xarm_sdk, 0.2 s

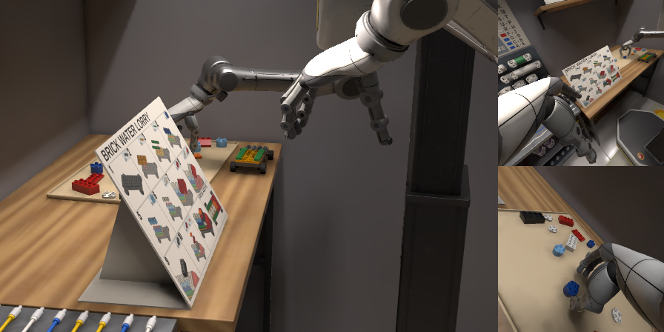R 549 -263 53, 0 0 -100, 89 46 0, 51, tips 13 17 134, 26 84 135, 7 85 135, -11 44 71. L 30 500 345, -7 -33 -94, -98 19 0, 104, tips 9 10 133, 25 -112 135, 6 -113 135, -11 -113 131. Base. Camera -87 1430 578, 24 -92 -30, -97 -26 2
right.set_servo_cartesian([549.0, -263.4, 53.2, 179.8, 0.3, 117.2])
right.set_gripper_position(422)
right.move_thumb(13.1, 17.1, 133.9)
right.move_index(25.6, 84.5, 135.2)
right.move_middle(6.7, 85.0, 134.8)
right.move_ring(-10.7, 43.7, 71.3)
left.set_servo_cartesian([30.1, 499.7, 345.3, 179.8, -19.9, -101.1])
left.set_gripper_position(850)
left.move_thumb(8.8, 9.9, 133.1)
left.move_index(24.9, -112.5, 134.8)
left.move_middle(6.5, -112.6, 135.3)
left.move_ring(-11.4, -113.2, 131.3)
base.move(0.0, 0.0, 0.0)

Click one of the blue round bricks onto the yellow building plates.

right.set_servo_cartesian([549.0, -264.1, 40.9, 179.9, 0.3, 116.7])
right.set_gripper_position(360)
right.move_thumb(14.1, 22.1, 133.9)
right.move_index(25.6, 79.5, 135.2)
right.move_middle(6.7, 81.0, 134.8)
right.move_ring(-10.7, 43.8, 71.3)
left.set_servo_cartesian([30.0, 499.6, 345.3, 179.8, -19.9, -101.1])
base.move(0.1, 0.0, 0.0)
